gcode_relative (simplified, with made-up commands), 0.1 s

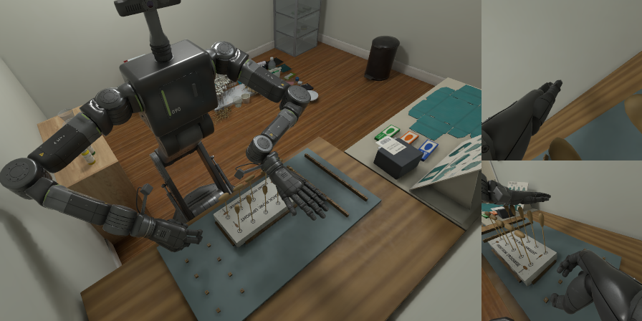R 430 -226 101, -19 54 -82, 94 34 0, 41, tips 15 19 125, 24 74 126, 7 75 126, -10 40 66, -21 39 59. L 611 52 140, 49 1 -87, -87 1 -49, 29, tips 56 -104 74, 27 -143 97, 4 -153 102, -18 -145 97, -40 -123 85. Base. Camera 929 -308 878, -59 35 -72, 60 80 -10

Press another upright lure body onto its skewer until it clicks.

T1 G91 G1 X0.0 Y0.0 Z0.0 A0.0 B0.0 C0.0 S40.2
T2 G91 G1 X-0.8 Y-0.4 Z2.8 A0.2 B0.5 C0.0 S29.2
